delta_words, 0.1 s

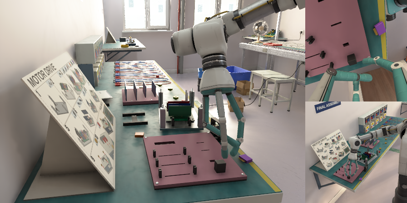R 166 300 506, 6 90 -44, 75 -33 -58, 42, tips 0 33 176, 22 12 200, -21 12 199. Base. Camera 361, 0 32 95, 100 1 0

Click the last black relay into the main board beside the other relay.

R right 5 down 1 near 3 tipaway 13 ccw 25 tipleft 10 close 1t500501500i500500500m500500500 B500500500
